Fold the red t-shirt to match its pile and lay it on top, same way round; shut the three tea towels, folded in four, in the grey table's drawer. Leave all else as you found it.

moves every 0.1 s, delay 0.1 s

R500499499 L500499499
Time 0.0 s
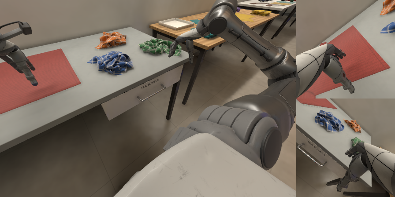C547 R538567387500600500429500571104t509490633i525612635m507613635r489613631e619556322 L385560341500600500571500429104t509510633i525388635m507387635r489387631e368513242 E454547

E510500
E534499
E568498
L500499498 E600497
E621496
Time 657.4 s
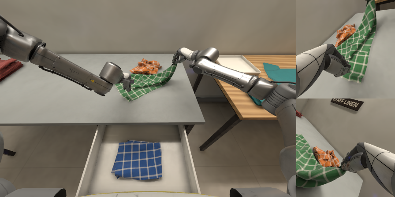C549 R543600424469585542450448569000t518546635i525557636m506555637r489551631e615570309 L465619378501600502485502401000t517458634i525448635m507446635r489445631e394517322 E500549

Rt502517493 Li500498500
Rt502517493 L500501499500502500500t500498499i501493501m500497500r500497500
Rt502517493 L500502498500505500500t499508500i502486502m500489501r500490500
Rt502518494 L499504497500509500500t497516500i503479501m500486500r500483501
Rt502518494 L499505497500512500500t497517500i501481500m500485500r500488500
Rt502518494 L499506497500513500500t498510500i499488499m500489500r500490500
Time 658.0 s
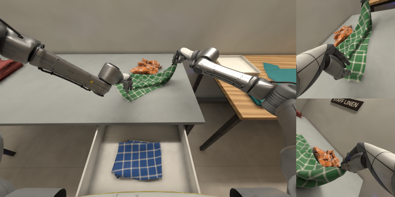C549 R543600424469585542450448569000t518546635i525557636m506555636r489551631e615570310 L465621377500600501473502404025t515472635i527428636m507432635r489430632e392518322 E500549

Rt502517494 L499506497500514500500
Rt502517493 L500506496500514500500i499499499e495506499
Rt502517493 L500506496500514499500t500499500i500501500e495506499
Rt502517494 L500506497500514499500i500501500e497506500
Rt502518494 L500507497500514500500
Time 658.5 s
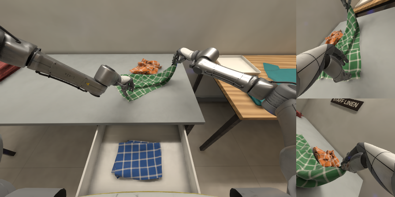C549 R543600424469585542450448569000t518546635i525556636m506554636r489551631e615570309 L465625376501600501449502414033t514475634i525424636m507425636r489425632e389521321 E500549

Rt502518494 L500507497500514500500t500499500i499501500
Rt502518494 L500506496500514499500
Rt502517493 L499505497500511499500
Rt502517493 L499503497500508500500
Rt502517493 L500502498500505500500
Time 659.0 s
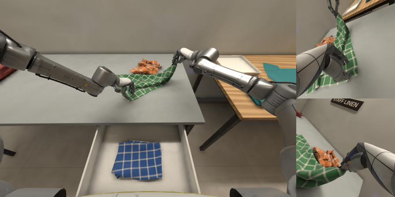C549 R543600424469585542450448569000t518546635i525557636m506555636r489551631e615570309 L465628375501600501432502426032t515474634i525425636m507425636r489425632e387524320 E500549

Rt502518494
Rt502518494
Rt502518494 L499499499
Rt502517494
Rt502517493 L500501499
Rt502517493 L500504499
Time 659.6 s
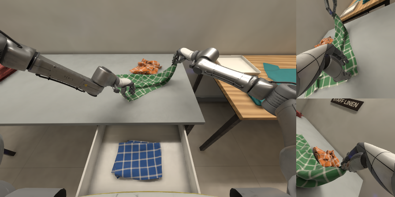C549 R543600424469585542450448569000t518546635i525557636m506555636r489551631e615570309 L465629375501600501430502428032t515474634i525425636m507425636r489425632e387525321 E500549

Rt502517494 L500507499
Rt502518494 L500510499
Rt502518494 L500509499
Rt502518494 L500507499
Rt502517493 L500504499
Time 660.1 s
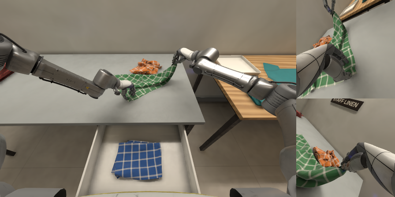C549 R543600424469585542450448569000t518546635i525557636m506555637r489551631e615570309 L465633375501600501430502428032t515474634i525425636m507425636r489425632e387529321 E500549

Rt502517493
Rt502517493
Rt502518494
Rt502518494
Rt502518494 L500501499
Rt502517494
Rt502517493 L499502499
Rt502517493
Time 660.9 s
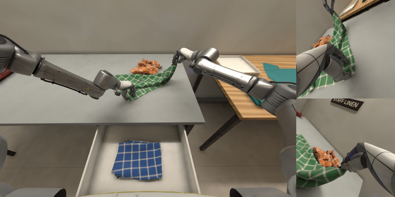C549 R543600424469585542450448569000t518546635i525557636m506554636r489551631e615570310 L465634375501600501430501428032t515474634i525425636m507425636r489425632e387529322 E500549

Rt502517494
Rt502518494 L500502499t500500499
Rt502518494
Rt502518494
Rt502517493 L499502498i501499500
Rt502517493 Lm500499500
Rt502517493
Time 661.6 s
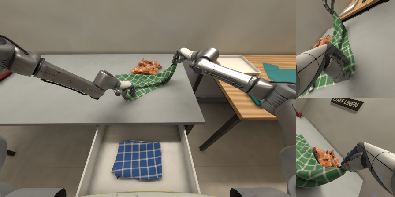C549 R543600424469585542450448569000t518546635i525556636m506554636r489551631e615570310 L465634375501600501430502428032t515473633i525425635m507425635r489425632e386530322 E500549

Rt502518494 L500502499t500500501i500499500
Rt502518494
Rt502518494
Rt502517494 Lm500501500r500502500
Rt502517493 Lt500497500i500504500m500504500r500505500
Rt502517493 L499502498500500500500t501496500i500505500m500505500r500506500
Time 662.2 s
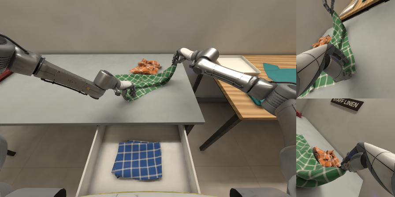C549 R543600424469585542450448569000t518546635i525557636m506555636r489551631e615570310 L465634375501600501430501428031t515473634i525426635m507426635r489427632e387529322 E500549

Rt502517494 Lt501495500i500505500m500505500r500506499
Rt502518494 Li500505500m500505500r500506499
Rt502518494 L499502498t501496500i500505500m500505500r500506500
Rt502518494 Lt501496500i500506500m500505500
Rt502517493 L499501498t501496500i500506500m500506500r500505500
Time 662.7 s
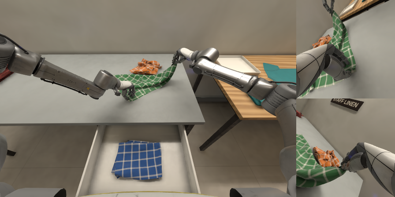C549 R543600424469585542450448569000t518546635i525557636m506555637r489551631e615570310 L465634375501600501430501428017t516468634i525434636m507434636r489436632e387529322 E500549

Rt502517493 Lt501496500i500506500m500506500r500505500
Rt502517493 L499502498t501496500i500506500m500506500r500505500
Rt502518494 Lt501496500i500506499m500506499r500505500
Rt502518494 Lt501496500i500506499m500506499r500506500
Rt502518494 L499501498t501496500i500506500m500506500r500506500
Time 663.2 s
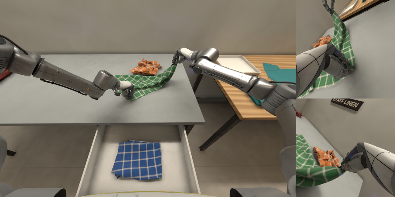C549 R543600424469585542450448569000t518546635i525557636m506555636r489551631e615570310 L465634375501600501430502428002t516462634i525443635m507444635r489445632e386530322 E500549

Rt502517494 L499502498t501496500m500505500
Rt502517493 Lt501495500i499505499
Rt502517493 Lt500497499i499502499m500502499
Rt502517494 Lt501490497i498506498m499504498
Rt502518494 L499502499t502483494i497510496m499506497
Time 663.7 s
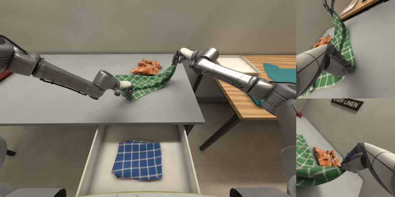C549 R543600424469585542450448569000t518546635i525557636m506554636r489551631e615570310 L465634375501600501430501428000t517461635i525447635m506447636r489449632e386529321 E500549

Rt502518494 Lt502479493i497510496m499507497
Rt502518494 Lt502480493
Rt502517493 Lt502481494
Rt502517493 Lt502481494
Rt502517493 Lt502481494
Rt502518494 Lt502481493i498512495
Rt502518494 L500499499t502481493
Rt502518494 L500495499t502481493
Rt502517494 L501490499t502481493
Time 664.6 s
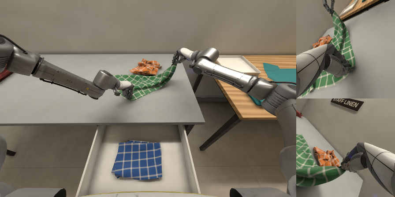C549 R543600424469585542450448569000t518546635i525557636m506555636r489551631e615570309 L465633374501600501430501428000t517459635i526446636m506447636r489449632e386529321 E500549

Rt502517493 L501484500t502482493
Rt502517493 L501481501t502482493
Rt502517494 L501481501t502482493
Rt502518494 L502481501t502481493
Rt502518494 L502482501t502481493
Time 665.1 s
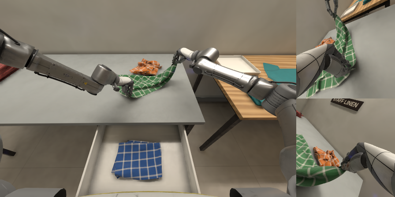C549 R543600424469585542450448569000t518546635i525557636m506555636r489551631e615570309 L466624375501600501430502428000t517459634i526446636m506447636r489449632e388520320 E500549

Rt502518494 L501484501t502481493
Rt502517493 L500488500t502481493
Rt502517493 L500492500t502481493
Rt502517493 Lt502481493
Rt502518494 L500499499500499500500t502481493
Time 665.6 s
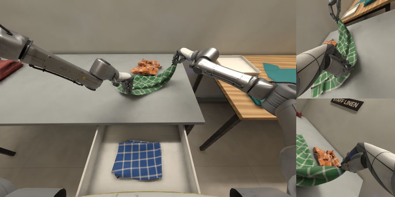C549 R543600424469585542450448569000t518546635i525556636m506554636r489551631e615570309 L466619376501600501430501428000t517459634i526446636m506447636r489449632e389515319 E500549

Rt502518494 Lt502481493
Rt502518494 Lt502481493
Rt502517494 Lt502481493
Rt502517493 Lt502481493
R500498496t502517493 L498497500t502481493
R501496488499499499500t502517494 L494491504501500499500t502481493
R502493479t502518494 L488484508503500498500t502481493
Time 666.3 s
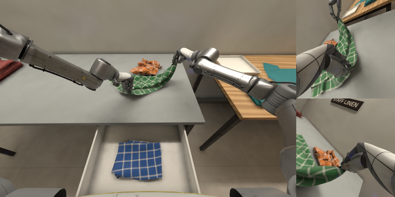C549 R543600424469585542450448569000t518546635i525557636m506554636r489551631e616570309 L466619376501600501431501428000t517459634i526446636m506447636r489449632e389515319 E500549

R502489469499500499500t502518494 L482476511504500496500t502481493
R503486462498500499500t502518494e520494482 L478470513505500495500t502481493
R503483460497499498500t502517493 L476468512505500495500t502481493
R502483462497499498500t502517493 L476468510506500495500t502481493
R502482464497499498500t502517493 L478468509506500495500t502481493
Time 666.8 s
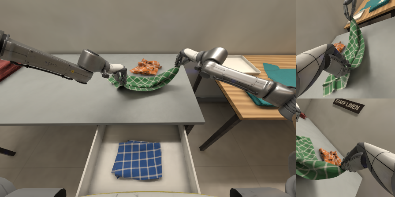C549 R545593406472587540448451570000t518546635i525557636m506555636r489551631e627567298 L456605383509599509431513428000t517459634i526446636m506447636r489449632e377511309 E500549

R502482465497499498500t502518494 L479469507505500495500t502481493
R502480467497499498500t502518494 L480469505505500494500t502481493
R501479469497499498500t502518494 L480468503505500494500t502481493
R501478471497499498500t502517493 L481468502506500495500t502481493
R501477474497499499500t502517493 L482469501506500495500t502481493
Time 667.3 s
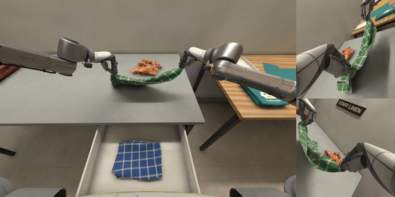C549 R546583389475590536445456571000t518546635i525557636m506555637r489551631e635557290 L445588387519596519433527431000t517459634i526446636m506447636r489449632e367510298 E500549

R501477476497499499500t502517493 L483470499505500495500t502481493
R500477478497500498500t502517494 L484469499505500495500t502482493
R500476480499500499500t502518494 L485468498505500495500t502482493
R500475482501499501500t502518494 L486468496505500495500t502482494
R500474483502499502500t502517494 L487469493505500496500t502482494
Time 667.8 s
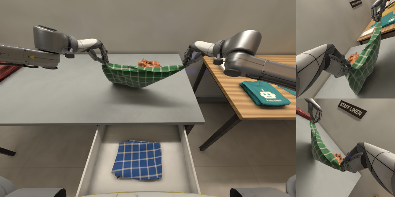C549 R546573379476591533444459573000t518546635i525557636m506555636r489551631e638549286 L438573388526593527436538433000t517459634i526447635m506447636r489449632e361509289 E500549

R499473484503499503500t502517493 L487469490504500496500t502482493
R498472484504499504500t502517493 L487469487504500496500t502482493m500507496
R498472484504499504500t502517494 L488469484504500496500t502482493
R497470485504499503500t502517494 L489469481504500496500t502482493
R496468487504499503500t502518494 L490468478504500496500t502482493
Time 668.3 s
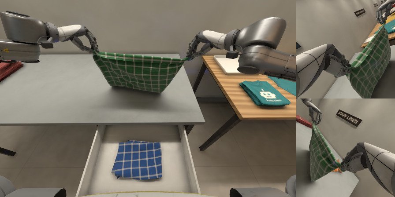C549 R545557370470587538446451569000t518546635i525557636m506555636r489551631e642541278 L431555382534587535440549437000t517459634i526446636m506447636r489449632e354506274 E500549

R495468488505499504500t502517494 L490469476504500496500t502482493
R495466489505499504500t502517494 L490469474504500496500t502482493
R494465491504499503500t502517493e499487499 L491469472503500496500t502482493e491505471
R494466493504499503500t502517494e498487501 L492471472503500497500t502482493e491509473
R495473496504500503500t502517494 L494477477502500498500t502482493e493509479
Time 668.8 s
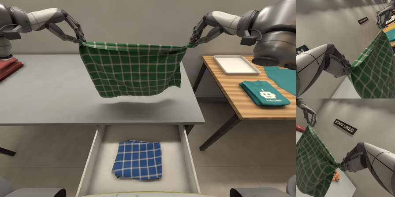C549 R541539365464582545448443564000t518546635i525557636m506555636r489551631e642535277 L426539369540582542444558441000t517459634i526446636m506447636r489449632e349508257 E500549

R497481497t502517494 L496483484502501498500t502482493
R499490499501500501500t502517494 L499492492t502482494
Rt502517494 L500497497t502482494
Rt502517494 Lt502482493
Rt502517494 Lt502482493
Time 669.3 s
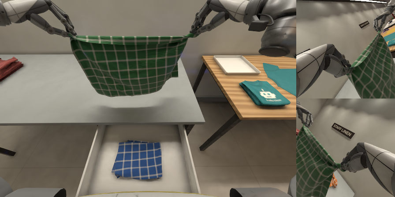C549 R540532365462580547450440562000t518546635i525557636m506555636r489551631e642534278 L425533364542580544445560443000t517459634i526446636m506447636r489449632e348510253 E500549

R501499498t502517494 Lt502482493
Rt502517494 L500498498t502482493
Rt502517494 Lt502482493
Rt502517494 Lt502482493
Rt502517494 Lt502482493
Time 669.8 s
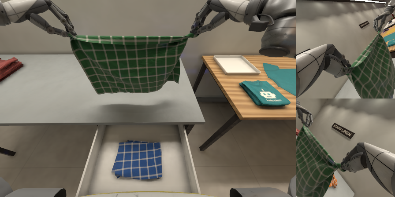C549 R540532365462580547450440562000t518546635i525557636m506555636r489551631e642534277 L425533364542580543445560443000t517459634i526446636m506447636r489449632e348510253 E500549

Rt502517494 Lt502482493
Rt502517494 Lt502482493
Rt502517494 Lt502482494
Rt502517494 Lt502482494
Rt502517494 Lt502482493
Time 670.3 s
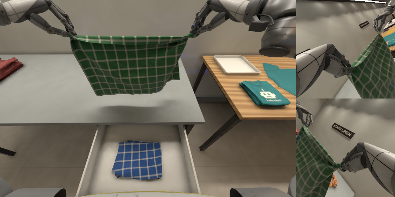C549 R540532365462580547450440562000t518546635i525557636m506555637r489551631e642534277 L425533364542580543445560443000t517459634i526446636m506447636r489449632e348510253 E500549

Rt502517494 Lt502482493
Rt502517494 Lt502482493
Rt502517494 Lt502482493
Rt502517494 Lt502482493
Rt502517494 Lt502482493
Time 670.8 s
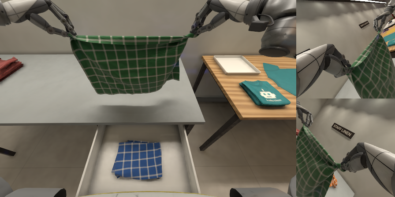C549 R540532365462580547450440562000t518546635i525557636m506555637r489551631e642534277 L425533364542580543445560443000t517459634i526446636m506447636r489449632e348510253 E500549

Rt502517494 Lt502482493
Rt502517494 Lt502482493
Rt502517494 Lt502482493
Rt502517494 Lt502482493
Rt502517494 Lt502482494
